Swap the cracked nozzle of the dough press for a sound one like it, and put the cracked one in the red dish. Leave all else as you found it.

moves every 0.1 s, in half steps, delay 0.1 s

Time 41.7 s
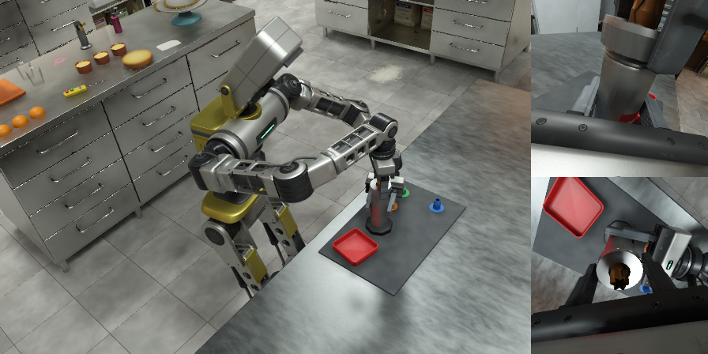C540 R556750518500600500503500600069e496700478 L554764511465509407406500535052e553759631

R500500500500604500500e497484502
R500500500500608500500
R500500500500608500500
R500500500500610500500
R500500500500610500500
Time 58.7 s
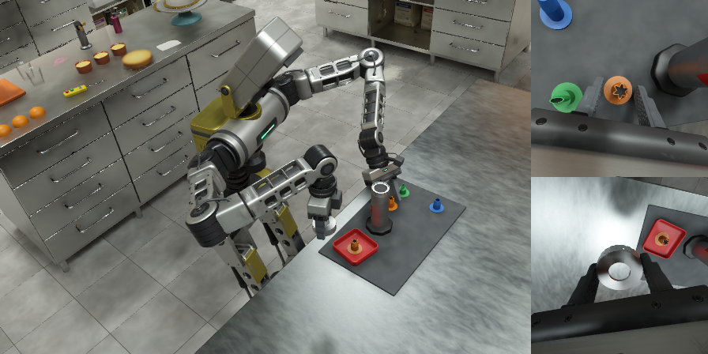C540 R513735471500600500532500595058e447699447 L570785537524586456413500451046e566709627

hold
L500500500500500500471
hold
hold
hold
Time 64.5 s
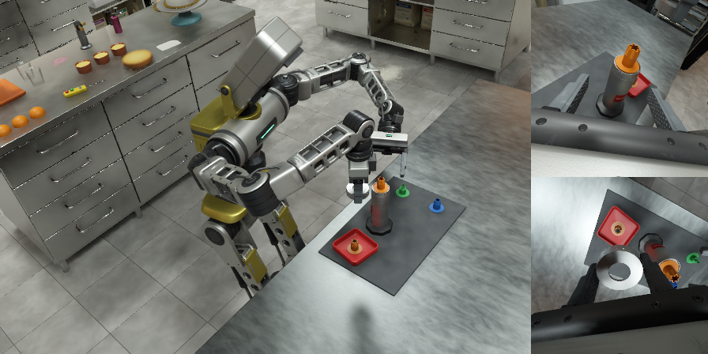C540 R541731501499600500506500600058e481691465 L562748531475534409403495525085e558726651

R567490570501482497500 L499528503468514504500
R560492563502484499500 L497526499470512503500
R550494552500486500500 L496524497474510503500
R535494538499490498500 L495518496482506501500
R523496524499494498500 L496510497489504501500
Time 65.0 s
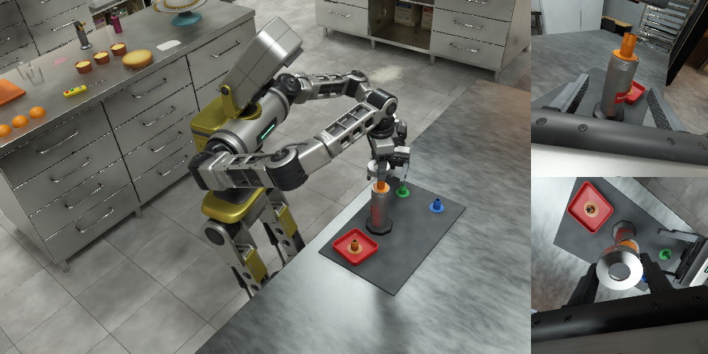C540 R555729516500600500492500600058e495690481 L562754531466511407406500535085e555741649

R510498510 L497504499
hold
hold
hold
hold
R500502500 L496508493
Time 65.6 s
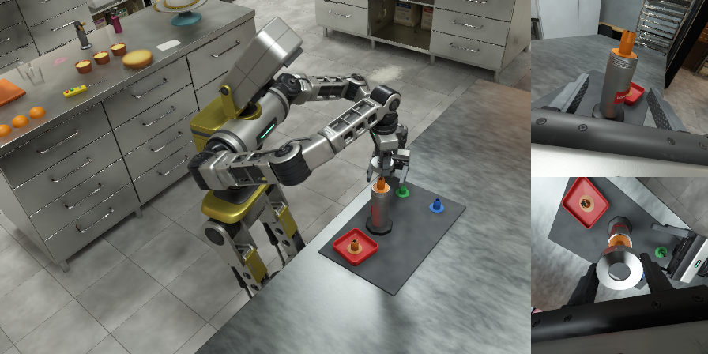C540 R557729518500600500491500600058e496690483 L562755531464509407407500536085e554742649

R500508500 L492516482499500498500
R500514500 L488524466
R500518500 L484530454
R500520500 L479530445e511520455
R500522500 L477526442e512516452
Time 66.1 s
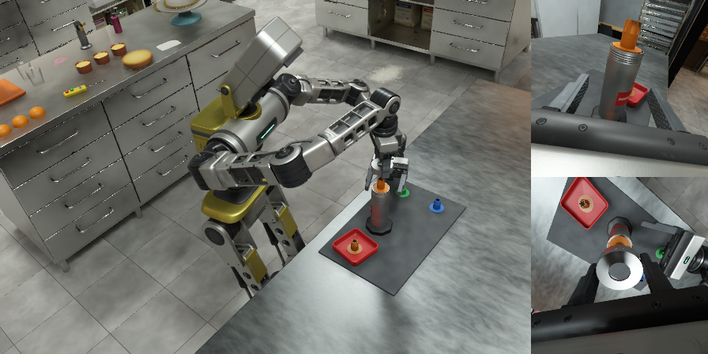C540 R557732518500600500491500600058e496692482 L559761523464508407407500536085e556747641

R498522501 L479518445
R498522501 L482512455
R500516500 L488506470
R500510500 L492504482
hold
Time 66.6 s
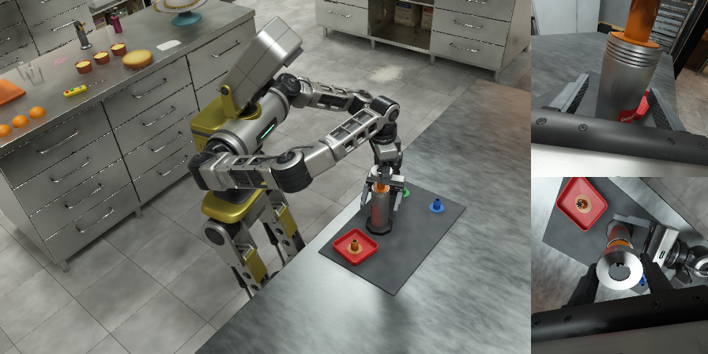C540 R557737518500600500491500600058e496694480 L554764511464508407407500536085e558750632

R500502500 L501500497
L502498499500500500460
L500500500500500500460
L500500500500500500460
L501500502500500500460
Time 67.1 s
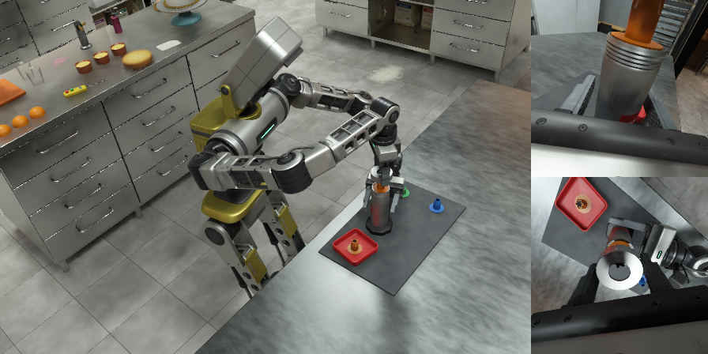C540 R557738518500600500491500600058e496694480 L554764511465508407407500536051e558750632

L501500502500500500490
R500504500 L500500500500500500490
R501512502 L500500500500500500490
R500524500
R500530500
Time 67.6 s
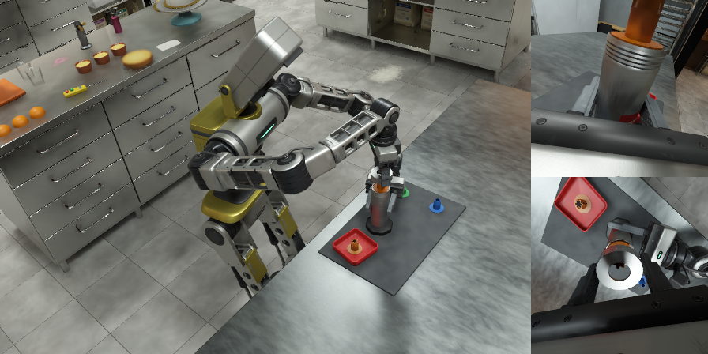C540 R557739518500600500491500600058e496696480 L554764511464508407407500536052e558750632

R500534500
R498536501
R500530500
R500520500
R500514500
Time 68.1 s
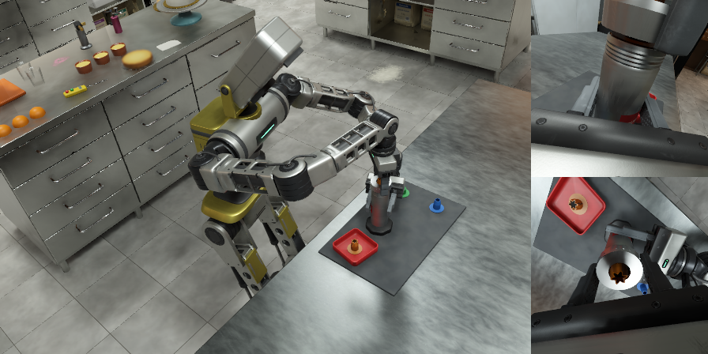C540 R557748518500600500491500600058e497700478 L554764511464508407407500536052e558750632

R500508500
hold
hold
R500502500500544500500
R500502500500588500500e496488500
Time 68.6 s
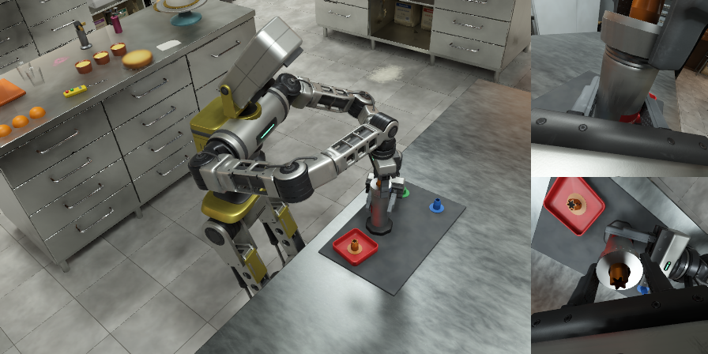C540 R557749518500600500503500600058e497700478 L554764511464508407407500536052e558750632

R500502500500606500500
R500502500500608500500
R500502500500610500500
R500502500500610500500
R500502500500608500500e498484505
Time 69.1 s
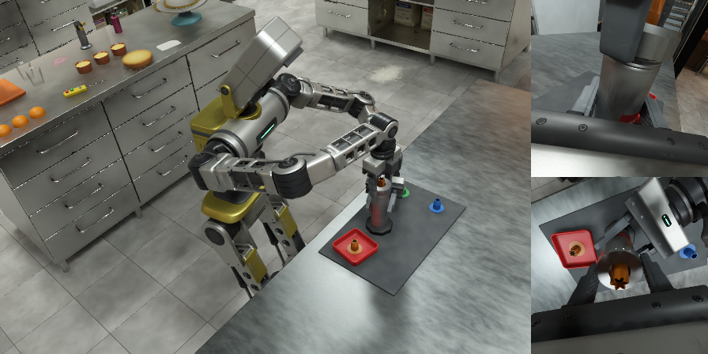C540 R557749518500600500586500551058e496697479 L554764511464508407407500536052e558750632

R500502500500608500500
R500502500501608502500
R500502500501608502500
R500502500500608500500
R500502500498608501500e498482508
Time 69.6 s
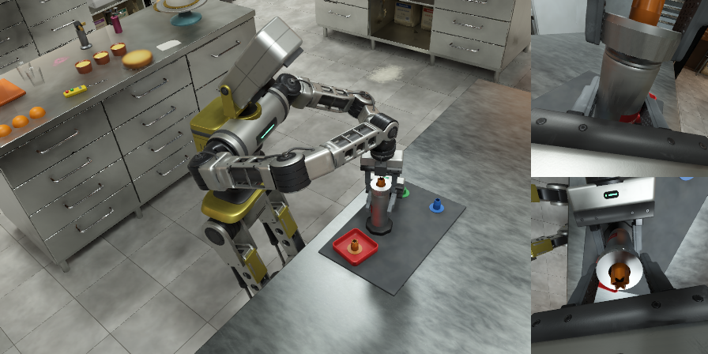C540 R557749518500600500590500456058e495693480 L554764511464508407407500536052e558750632

R500502500501610502500
R500502500501610502500
R500502500500608500500
R500502500501608502500e497480511
R500502500501608502500
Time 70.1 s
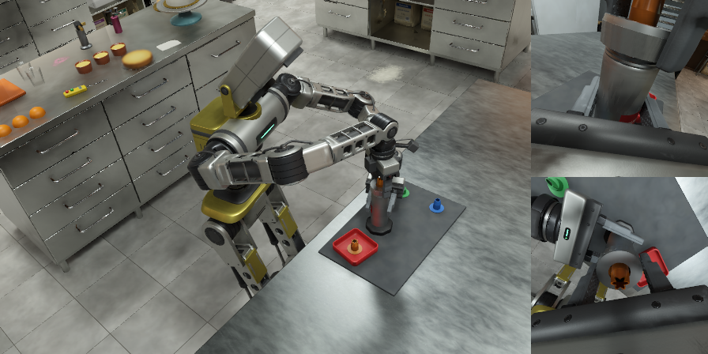C540 R557749518500600500510500401058e494688482 L554764511464509407407500536052e558750632

R500502500500608500500
R500502500500608500500
R500502500501608502500
R500502500501608502500
R500502500500608500500
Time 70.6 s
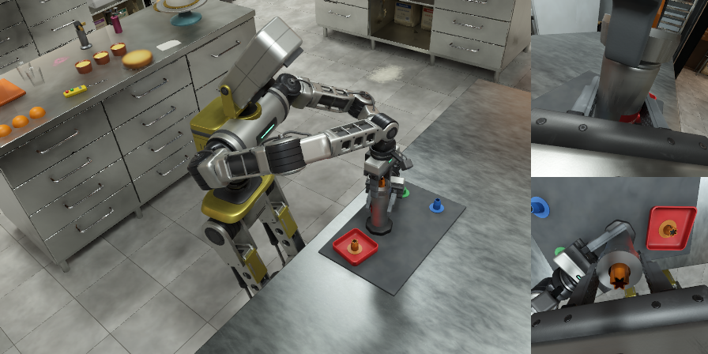C540 R557750518500600501421500438058e493683485 L554764511464508407407500536052e558750632

R500502500498608501500e497476520
R500502500498610501500
R500502500500610500500
R500502500500604500500 L500500500
R500502500499578503500
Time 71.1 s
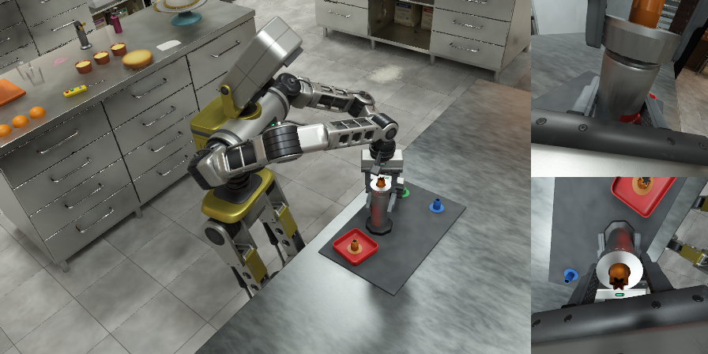C540 R557750518500600500405500533058e492677490 L554764511464508407407500536052e558750632

R500502500501542502511
R500502500500482500500
R500502500500428500500
R500500500500402500500
R502500499500396500500
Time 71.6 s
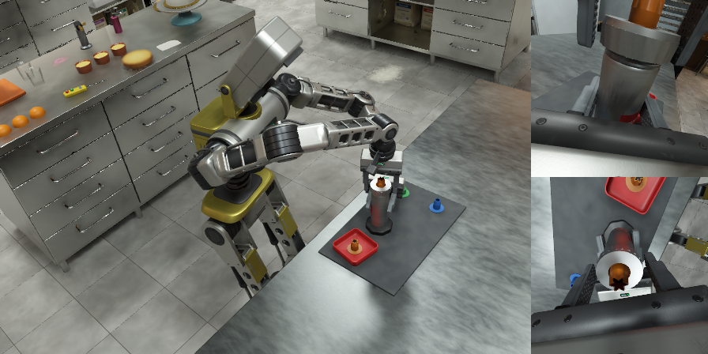C540 R557750518500600500400500507069e493679488 L554764511464508407407500536052e558750632

R500500500500396500500
R500500500500398500500
R500500500500398500500e501514490
R500500500500396500500
R500500500500396500500
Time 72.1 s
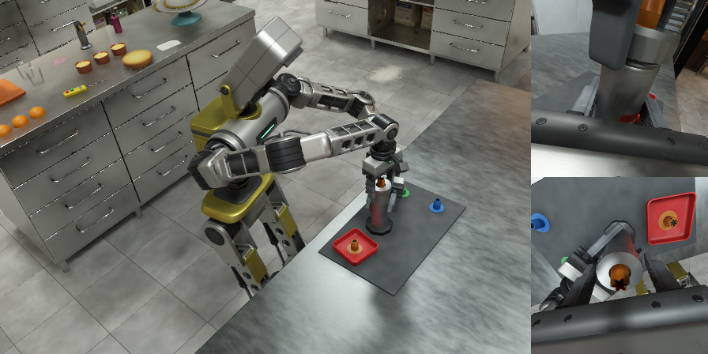C540 R557750518500600500437500422069e494685484 L554764511464508407407500536052e558750632

R500500500500398500500
R500500500500398500500
R500500500502396499500
R500500500502396499500
R500500500500398500500
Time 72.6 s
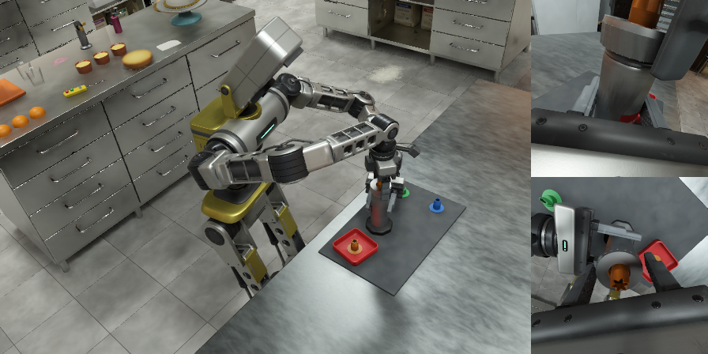C540 R557750518500600501528501404069e495690481 L554764511464508407407500536052e558750632

R500500500500398500500e503510496
R500500500500398500500
R500500500502396499500
R500500500502396499500
R500500500500398500500
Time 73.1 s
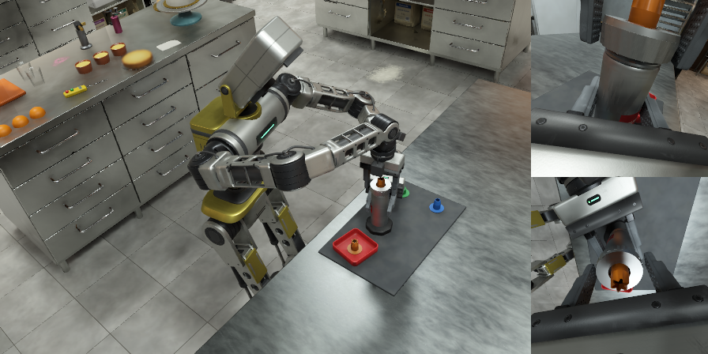C540 R557750518500600501595500467069e495694480 L554764511464508407407500536052e558750632

R500500500500398500500
R500500500500396500500
R500500500500396500500
R500500500500398500500e502508499
R500500500502402499500
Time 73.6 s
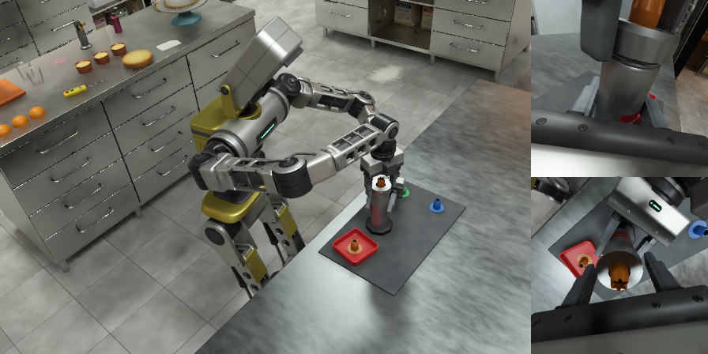C540 R557750518500600500581500558069e496697479 L554764511464508407407500536052e558750632

R500500500500424500500
R500502500500450500500
R500500500500476500500
hold
R500500500
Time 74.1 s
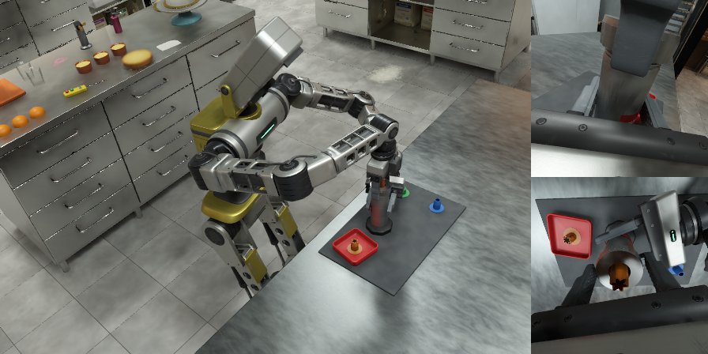C540 R557750518500600500551500586069e496699478 L554764511464508407407500536052e558750632

hold
R500500500500506500460
R500500500500542500460 L500500500
R500500500500582500460
R500500500500600500490e497484504
R500500500500602500490
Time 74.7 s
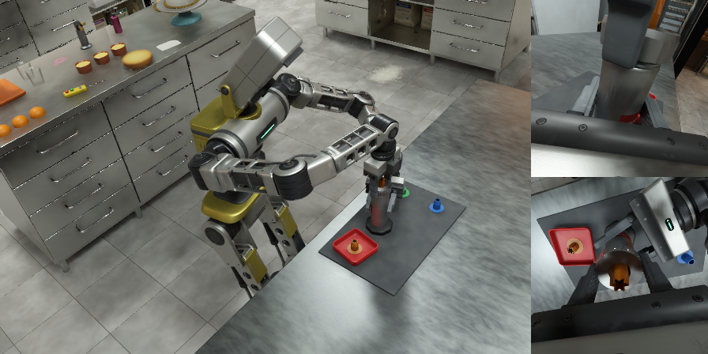C540 R557750518500600501581500559058e496697479 L554764511464508407407500536052e558750632

R500500500500604500490
R500500500498604501500
R500500500498602501500
R500500500500602500500
R500500500500604500500e497482506
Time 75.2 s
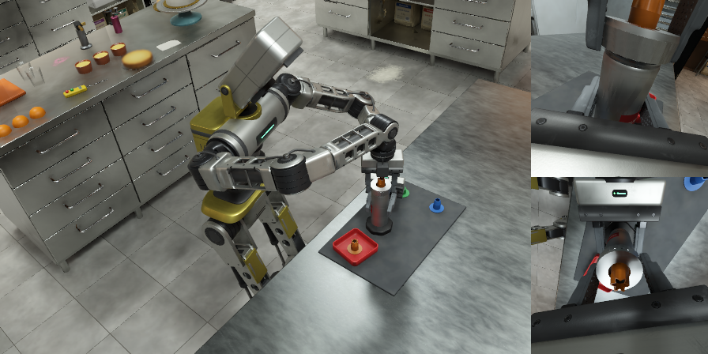C540 R557750518500600500595500469058e495694479 L554764511464508407407500536052e558751632

R500500500498604501500
R500500500499604503500
R500500500501604502500
R500502500500604500500
R500502500498602501500e497480511
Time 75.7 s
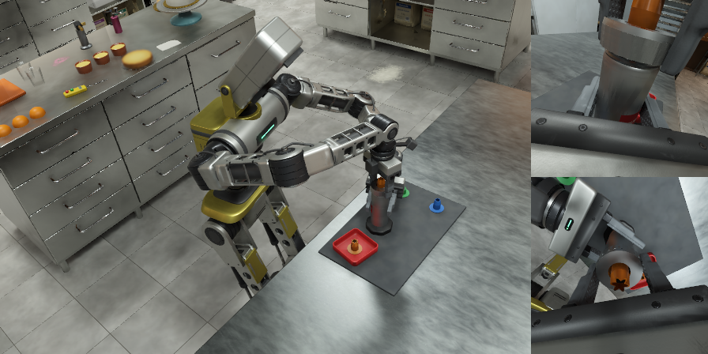C540 R557750518500600500528500404058e494690481 L554764511464508407407500536052e558750632

R500500500501602502500
R502500499501604502500
R500500500501604502500
R500502500500604500500
R500502500500602500500e497478515
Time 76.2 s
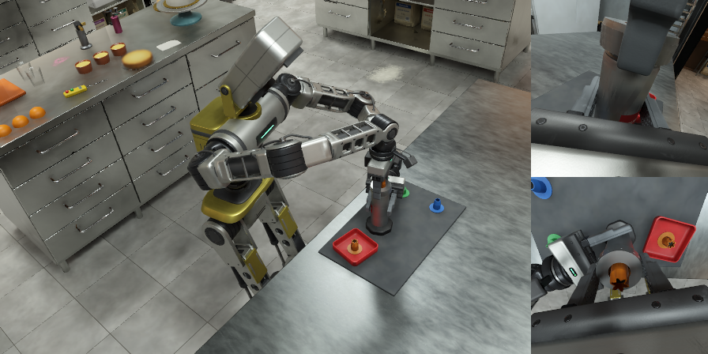C540 R557750518500600500438500422058e494685484 L554764511464508407407500536052e558750632

R500500500501602502500
R502500499501604502500
R500500500500604500500
R500500500500604500500
R500500500500598500500
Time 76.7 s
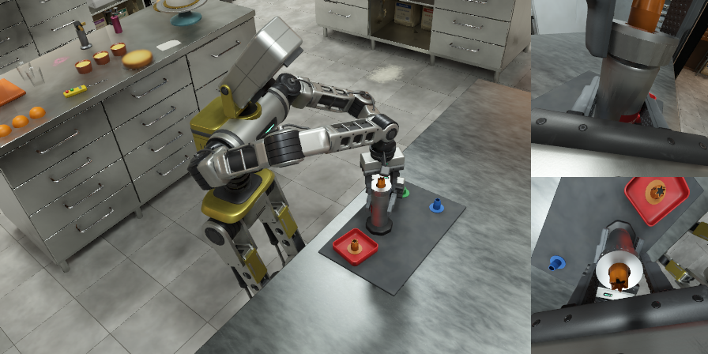C540 R557750518500600500400500506058e493679488 L554764511464508407407500536052e558750632

R502500499500576500500
R502500499500542500511
R499500498500482500500
R500500500500426500500
R500502500500400500500
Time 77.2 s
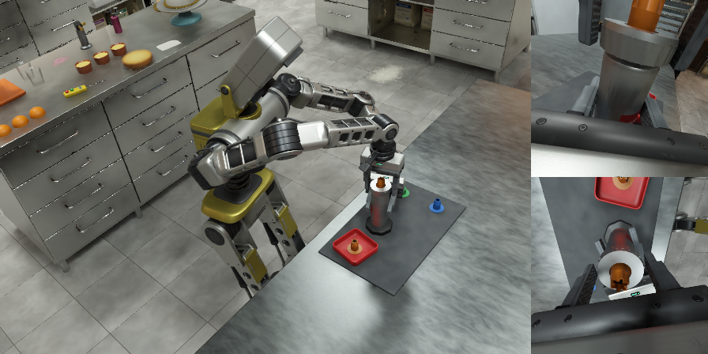C540 R557750518500600500406500535069e493679489 L554764511464508407407500536052e558750632

R500500500500398500500
R500500500500398500500
R500500500500396500500e502516487
R499500498500396500500
R500500500500398500500
